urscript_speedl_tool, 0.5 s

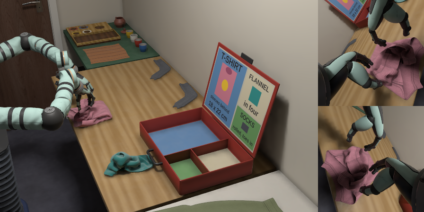R -373 1011 1715, -6 100 -7, 64 9 76, 49, tips 12 8 104, 18 70 105, 4 70 105. L -400 1009 1821, -9 100 0, -99 -9 7, 50, tips 13 -9 105, 18 -71 106, 3 -71 105. Base. Camera 1882, -1 51 86, 100 2 0

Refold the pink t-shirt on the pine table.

speedl(in_tool([-0.002, 0.019, 0.069, 0.14, 0.00, -0.02]), a=5) # right
rq_move(98) # right
set_thumb([0.000, 0.000, 0.000]) # right
set_index([0.000, 0.000, 0.000]) # right
set_middle([0.000, 0.000, 0.000]) # right
speedl(in_tool([-0.005, -0.020, 0.067, -0.13, 0.00, 0.03]), a=5) # left
rq_move(97) # left
set_thumb([0.000, 0.000, 0.000]) # left
set_index([0.000, 0.000, 0.000]) # left
set_middle([0.000, 0.000, 0.000]) # left
set_base([0.000, 0.000, 0.000])
